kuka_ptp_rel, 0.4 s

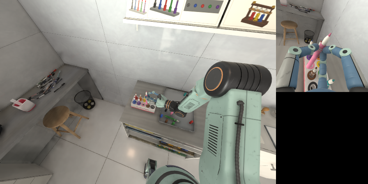R joints -7 45 122 -67 -73 108, 450 286 204, 29 93 -22, 92 -34 -19, 8, tips 0 -17 146, 6 7 142, -6 7 142. Torso joints 302. Base. Camera 41 233 787, 58 19 -79, 31 -95 0

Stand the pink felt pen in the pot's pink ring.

PTP_REL {A1 0.46, A2 11.09, A3 -13.18, A4 -9.83, A5 -11.37, A6 -6.95}
GRIP(0.0)
